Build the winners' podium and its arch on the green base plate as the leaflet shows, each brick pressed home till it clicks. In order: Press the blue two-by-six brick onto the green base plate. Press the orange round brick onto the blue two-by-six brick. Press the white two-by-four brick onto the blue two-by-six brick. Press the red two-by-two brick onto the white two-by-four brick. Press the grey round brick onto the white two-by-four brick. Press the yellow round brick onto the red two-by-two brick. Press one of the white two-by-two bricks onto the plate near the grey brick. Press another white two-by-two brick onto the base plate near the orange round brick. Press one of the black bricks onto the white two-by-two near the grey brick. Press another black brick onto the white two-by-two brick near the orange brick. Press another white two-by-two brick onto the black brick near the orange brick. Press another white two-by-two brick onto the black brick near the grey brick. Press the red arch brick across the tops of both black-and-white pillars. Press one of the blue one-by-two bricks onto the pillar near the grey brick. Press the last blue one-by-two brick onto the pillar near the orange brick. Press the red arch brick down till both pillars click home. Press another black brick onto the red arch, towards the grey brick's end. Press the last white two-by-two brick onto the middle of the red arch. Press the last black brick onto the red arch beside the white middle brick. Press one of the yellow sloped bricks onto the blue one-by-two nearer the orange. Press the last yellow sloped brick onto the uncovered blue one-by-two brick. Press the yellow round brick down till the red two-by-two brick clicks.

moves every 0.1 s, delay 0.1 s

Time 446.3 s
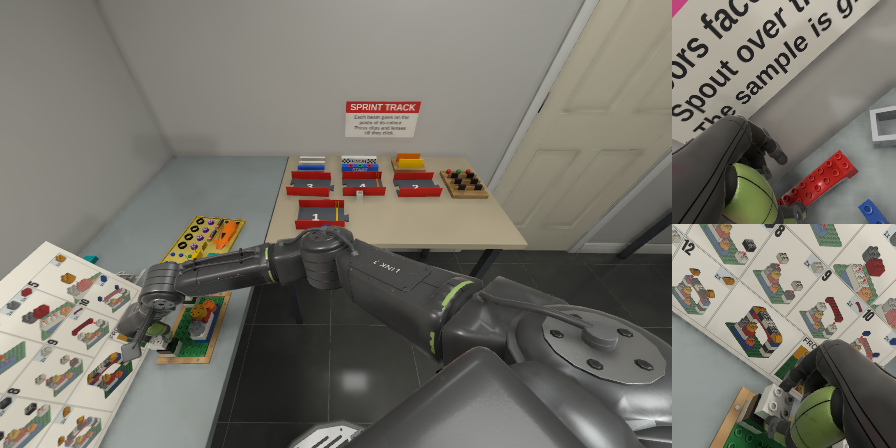C544 R399645305500600500400500499014t516527624i516567625m507545562r489542556l478542551e499585317 L301646169491600500599509489028t515483624i515424625m507456574r490459565l479461559e403587153

L502514500
hold
hold
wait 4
L502498501
hold
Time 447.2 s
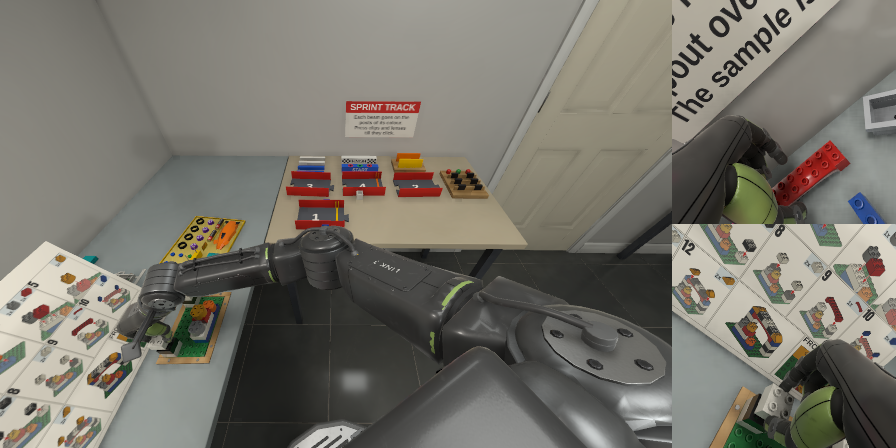C544 R399645305500600500400500499014t516527624i516567625m507545562r489542556l478542551e499585317 L301652169491600500599509489028t515483624i515424625m507456574r490459565l479461559e403590155

hold
hold
R503504499501499500500
R505509499
R504507501
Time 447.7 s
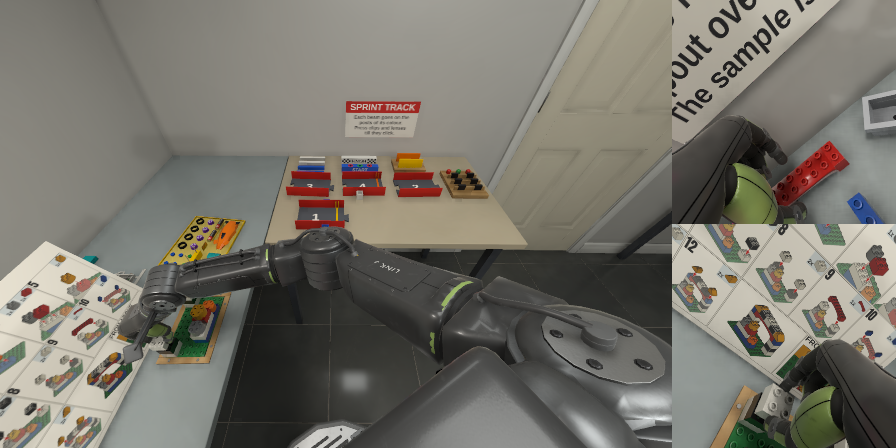C544 R400646305500600500400500498014t516527624i516567625m507545562r489542556l478542551e499585316 L301652169491600500599509489028t515483624i515424625m507456574r490459565l479461559e403590155

R502501503
R501501501
R500501499
R500500499t503536484i506464484
R500500501 L501498500
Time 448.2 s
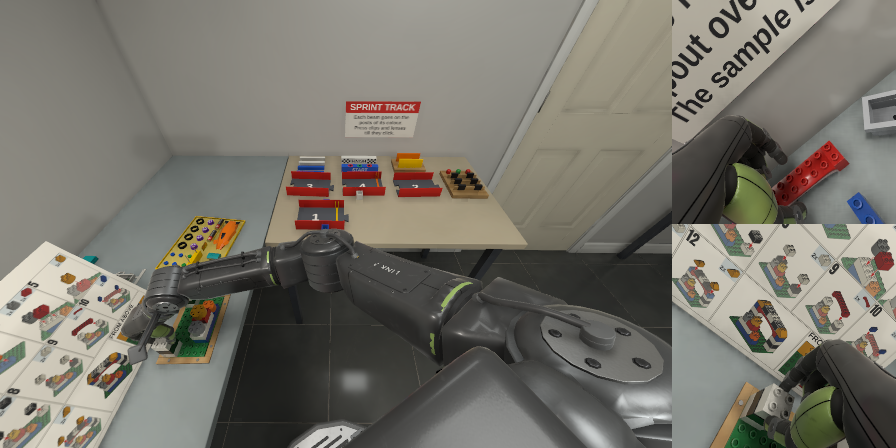C544 R400647306500600501400500498014t516527624i516567625m507545562r489542556l478542551e499586316 L301651169491600500599509489028t515483624i515424625m507456574r490459565l479461559e403590155

R501504501
R502509501
R503511501500501499500
R503511501
R503512502
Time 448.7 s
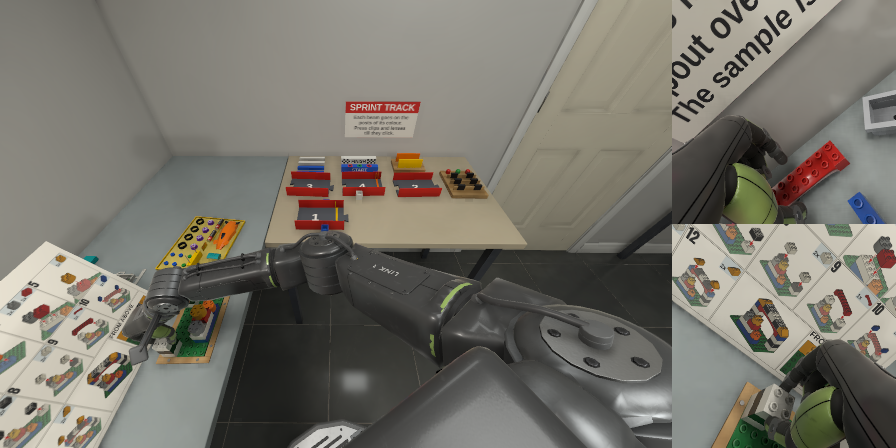C544 R399648306500600500400500499014t515527624i515566625m507545562r489542556l478542551e498587316 L301651170491600500599509489028t515483624i515424625m507456574r490459565l479461559e402590155

R503511502
hold
hold
R502506501500500499500t502520494i503481494 L494498499501500500500
R502502500t500501500i500500501 L489498497
R502501500500500500500t500498500i500502500 L492498499
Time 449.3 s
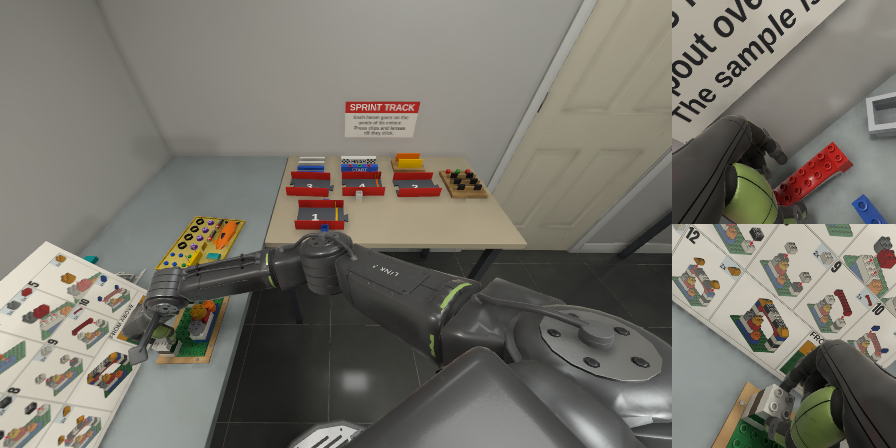C544 R399648306500600501400500499015t515526624i515567625m507545562r489542556l478542551e498587316 L299651169491600501599509489028t515483624i515424625m507456574r490459565l479461559e401590156

Rt500496500i500504500
Rt500491500i500508500m500499503r500499502l500499501 L502498500500499500500
Rt500491500i500509500m500499506r501497503l501497503 L503498499
Rt500495500i500505500r500498506l501498505
Rt500500501i500501500m500500506r500499504l501499503
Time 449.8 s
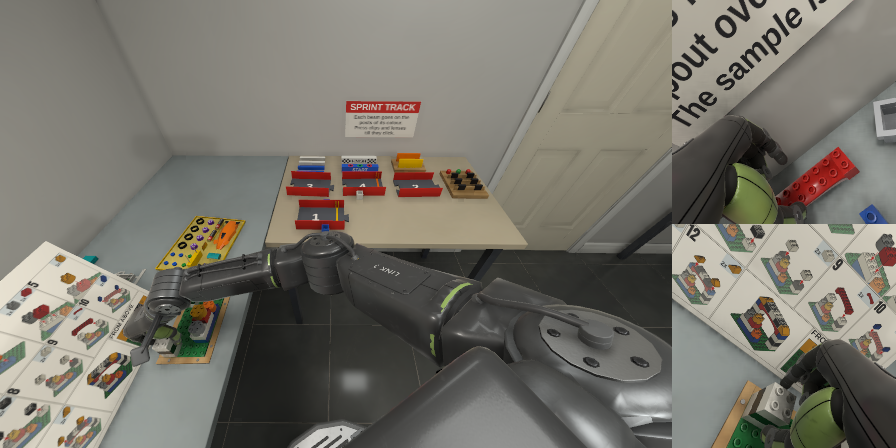C544 R400649306500600501400500499029t515516624i515576625m507544566r490540558l478539553e499587316 L298651168491600501599509490028t515483624i515424625m507456574r490459565l479461559e400589157

Ri500499500m500500506r500500503l500500502
Rr500500502l500500502
R501496500t500501500m500500503r500500502 L502500500
R501484500r500500502 L502512500t501493500i501506500
R505472499r500500502l501500502 L502523501t500495500i500504500
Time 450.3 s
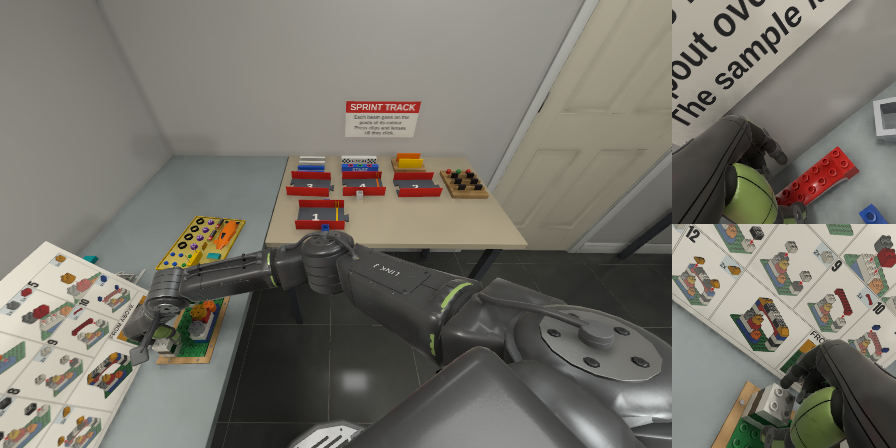C544 R400648306500600501400500499027t515518625i515576625m507544574r490540563l478539557e499587316 L298652168491600501599509490028t515483624i515424625m507456574r490459565l479461559e400589157

R521471495500499500500r500500502e517486520 L502521501t500496500i500504500
R539476490500498500500r500500502 L502511500t500497500i500503500
R551485488500498500500l500500501 L502502500t500497500i500504500
R556493487499498500500 Lt500496500i500504500
R557498487499497499500 Lt500496500i500504500
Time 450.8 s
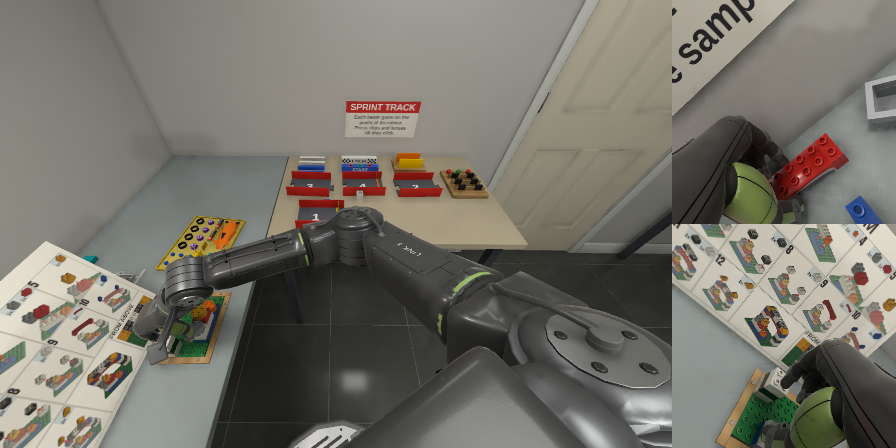C544 R417636302499600501400499496027t515518625i515576625m507544574r490540566l479539559e512582327 L298660169492600501599509490018t515476624i515431625m507456574r490459565l479461559e399593161

R556500486 L502496500t501493499i501506499
R555500486499498499500 L502485500t502479494i503521494m500500498r500500498l500499498
R556500486499497499500 L503471502t503466487i505533486m500500497r500500497l501500497
R555501487e542500506 L507461514t504464484i506535483m500500497l501500497
R551501488500498500500 L513459527t505463484i506536483m500500497r500500497l501500497
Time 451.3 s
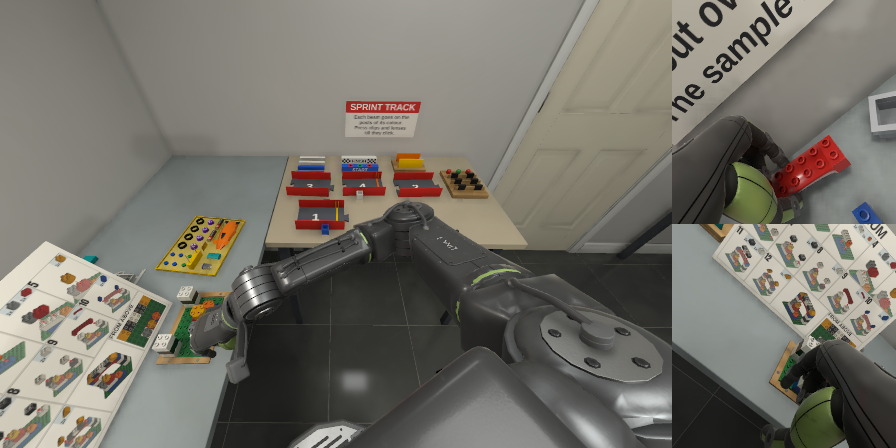C544 R447636295500600501400500492027t515518625i515576625m507544574r490540566l479539559e536585334 L298652170491600501599509490014t514473624i516433625m507456572r490459563l479461557e400590158

R542502490 L516462536m500500497r500500497e508494489
R530503493499498499500 L518466540m500500497l500500498e505499495
R515503496 L518468542500501499500m500500497r500500497l500500498e501498498
R505501499 L517470543e497496500
L517469543m500500497r499499497l500499498e493493502
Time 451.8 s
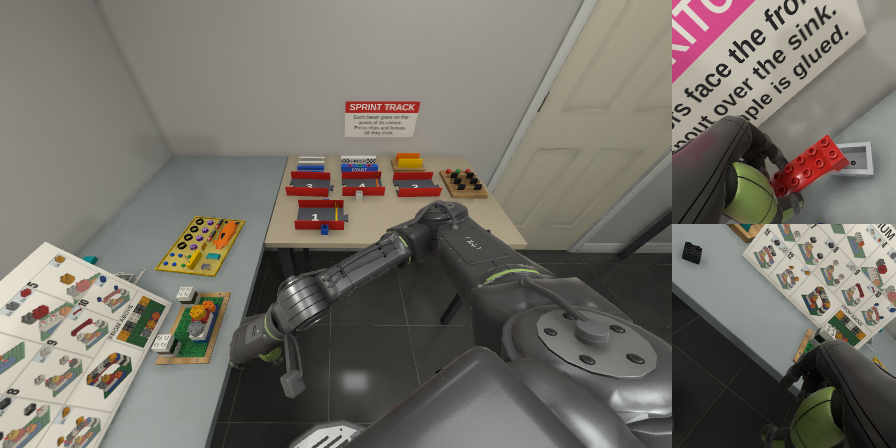C544 R462637291500600500401500489027t515518625i515576625m507544574r490540566l479539559e552585334 L306633190491600501599509489014t515473624i515433625m507456567r491460559l479461554e403587152

L518468543500500500500e491493504
L518468542m500500497e488491507
L519469543m500499498r500499499l500499499e485488509
L518469542e481478508
L518469541e478465507
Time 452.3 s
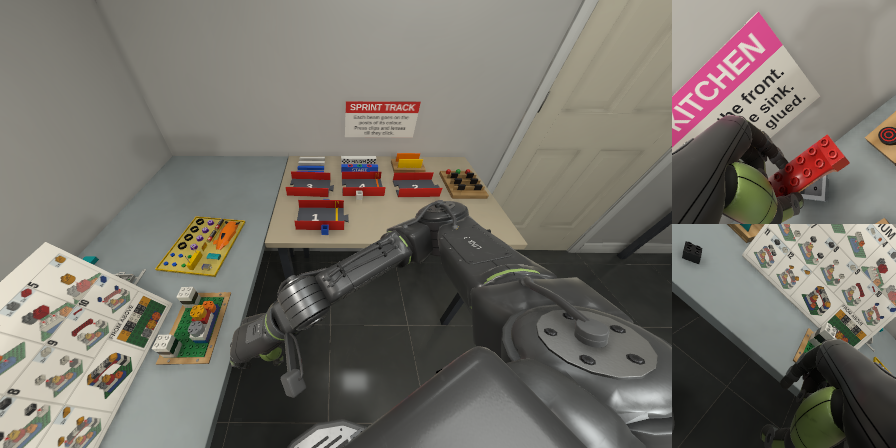C544 R462637291500600500401500489027t515518625i515576625m507544574r490540566l479539559e552585334 L316617214491600501599509490014t515473624i515433625m507455563r490458557l478459552e397583155

L518468542r500499499l500499499e476457511
L518468542e476457517
L518469542e478460520
L518471540
L512481525
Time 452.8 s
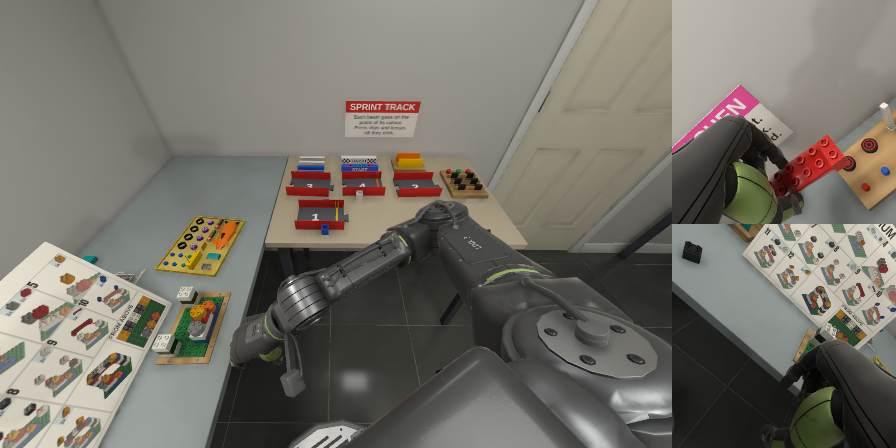C544 R462637291500600500401500489027t515518625i515576625m507544574r490540566l479539559e552585334 L325601238491600501599509489014t515473624i515433625m507455563r490457556l478458551e385562162

R501499499 L505492507500500500500
hold
L501499498
L502497502
L508486518
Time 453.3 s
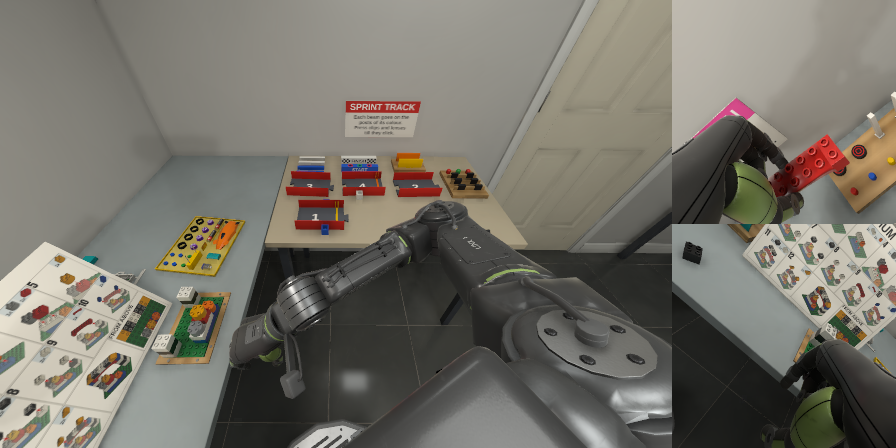C544 R462637291500600500401500489027t515518625i515576625m507544574r490540566l479539559e552585334 L326598242491600501599509490014t515473624i515433625m507455563r490457556l478458551e383557166

L516475535
L523473544
L527477544499500500500
L531483541
L535490539e493475536
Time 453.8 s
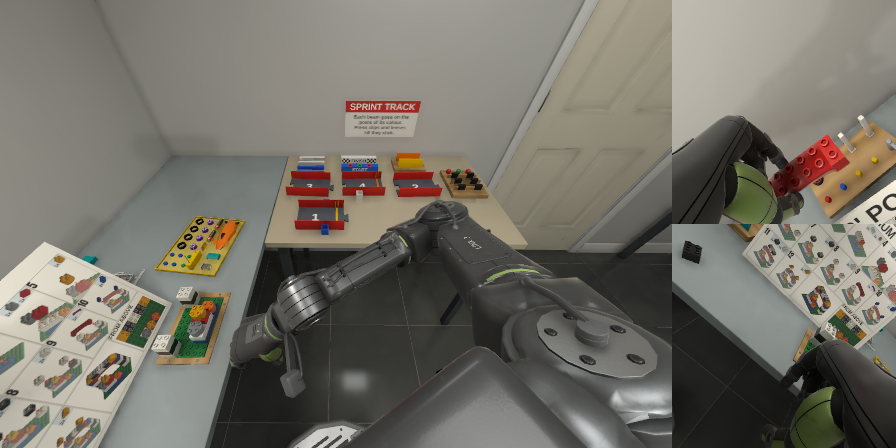C544 R462637291500600500401500489027t515518625i515576625m507544574r490540566l479539559e552585333 L336587261491600501599509489014t515473624i515433625m507455563r490457556l478458551e376546179

L539497537
L542503535t504463483i507536483
L543508533
L544510532e501486543
L543512532e504487546
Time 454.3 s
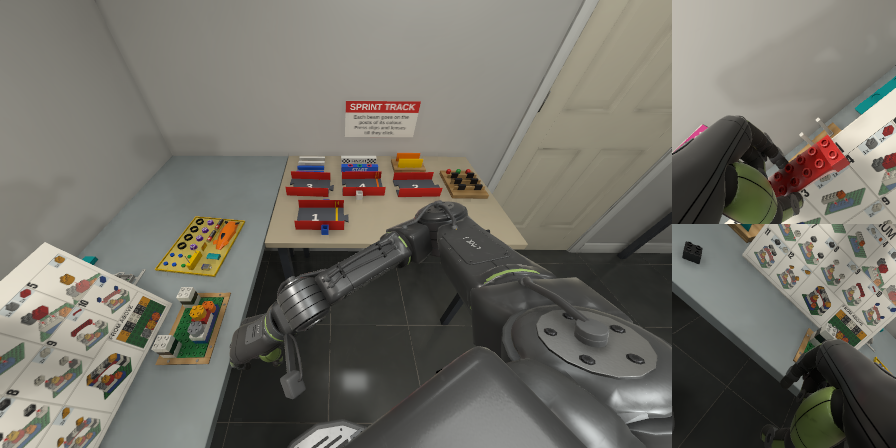C544 R462637290500600500401500489027t515518625i515576625m507544574r490540566l479539559e552585333 L358589281491600501599509489014t515473624i515433625m507455563r490457556l478458551e374536200

L542515532e506492548
L541519531e508498550
L538522530e510502549
L534528529500500500500
L530534528
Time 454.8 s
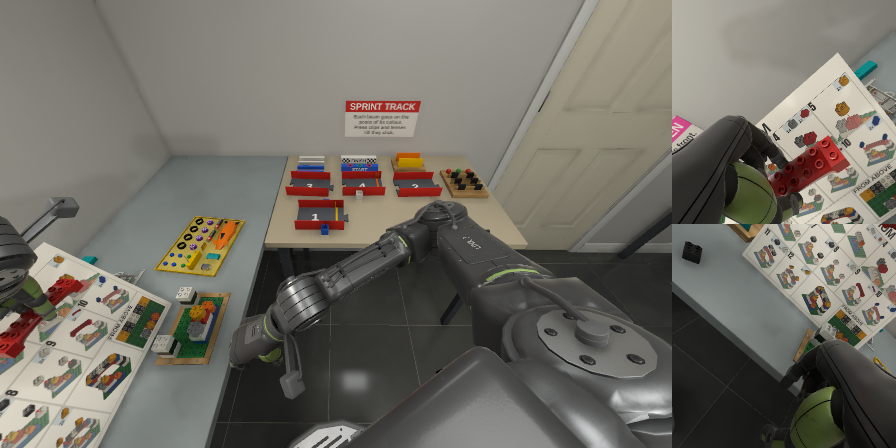C544 R462637290500600500401500489027t515518625i515576625m507544574r490540566l479539559e551585333 L380600299491600501599509489014t514473624i515433625m507455563r490457556l478458551e377533226

L527538526
L525541524e516520540
L523542523
L522542523
L521542522
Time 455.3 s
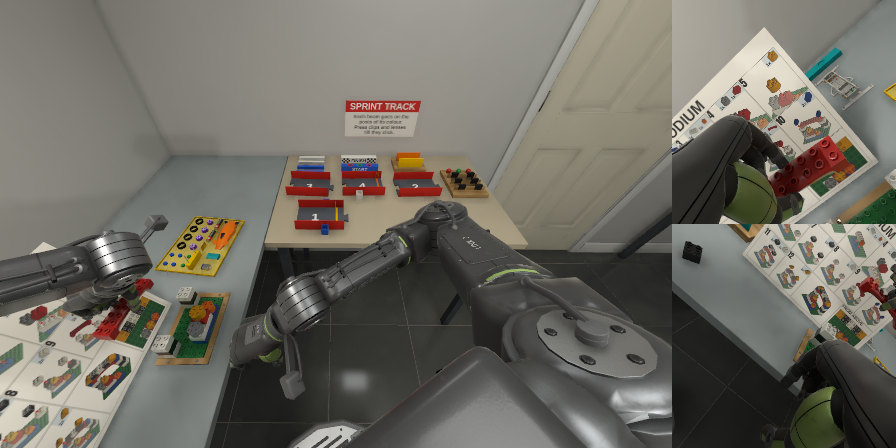C544 R462637290500600500401500489027t515518625i515576625m507544574r490540566l479539559e551585333 L393622313491600500599509489014t514473624i515433625m507455563r490457556l478458551e385543248

L518540519
L512534512501500500500e517522520
L505525504
L501513500
hold
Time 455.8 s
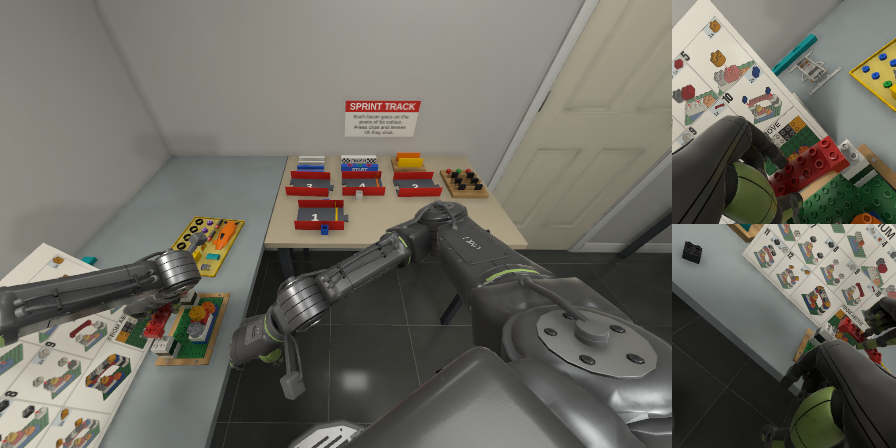C544 R462637290500600500401500489027t515518625i515576625m507544574r490540566l479539559e551585333 L400641320491600501599509490014t514473624i515433625m507455563r490457556l478458551e393556260

hold
hold
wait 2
L500499499
L499499499
hold
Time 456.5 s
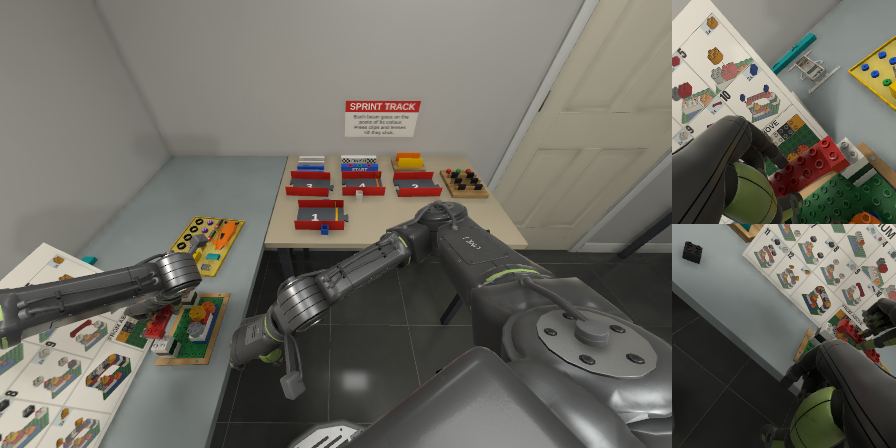C544 R462637290500600500401500489027t515518625i515576625m507544574r490540566l479539559e551585333 L400642320492600501599509489014t514473624i515433625m507455563r490457556l478458551e394557260

hold
hold
L501503497502496498500
L501506496504492496500
L501507496
L501505498
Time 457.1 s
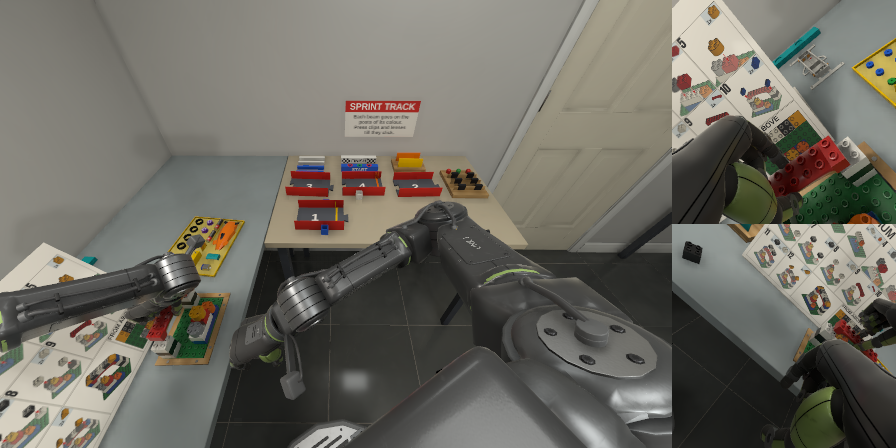C544 R462637290500600500401500489027t515518625i515576625m507544574r490540566l479539559e551585333 L400643319494600503600506496014t514473624i515433625m507455563r490457556l478458551e393559260

L500502501501500500500
L500501502
L499501500
L499501497
L499500498
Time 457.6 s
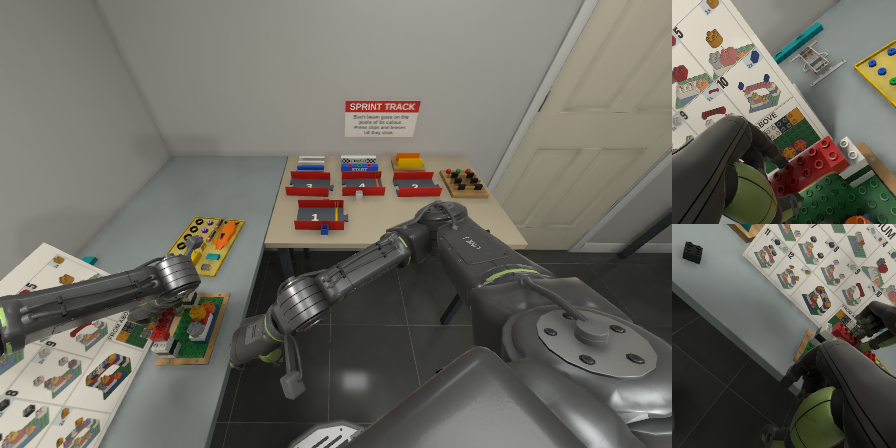C544 R462637290500600500401500489027t515518625i515576625m507544574r490540566l479539559e551585333 L399645320495600505600505497014t514473624i515433625m507455563r490457556l478458551e393560260

L499501500
L500503500
L501505498
hold
Lt503478490i504521489
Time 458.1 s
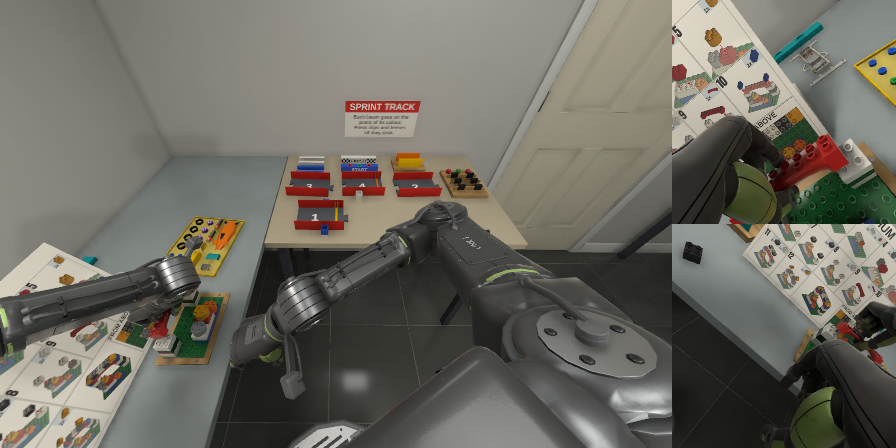C544 R462637290500600500401500489027t515518625i515576625m507544574r490540566l479539559e551585333 L399646320495600505600505497000t516458619i517448620m507454562r490457556l478458551e393561260

hold
hold
L502500499500500501500t504477489i505524487
L501502499499500503500t504476488
L500503499499500504500i505525486
